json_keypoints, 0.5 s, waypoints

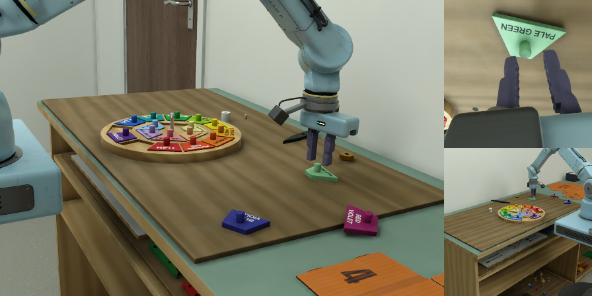R 638 -161 811, 0 0 -100, 22 -98 0, 25. Base. Camera 3 -894 1126, 48 82 -31, 87 -50 4
{"arm": {"points": [638.7, -161.7, 930.9, 633.2, -139.3, 811.0, 643.1, -183.6, 810.9]}, "base": [0.0, 0.0, 0.000]}

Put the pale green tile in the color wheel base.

{"arm": {"points": [641.8, -162.1, 912.4, 636.9, -141.8, 792.4, 645.9, -182.1, 792.3]}, "base": [0.0, 0.2, 0.000]}
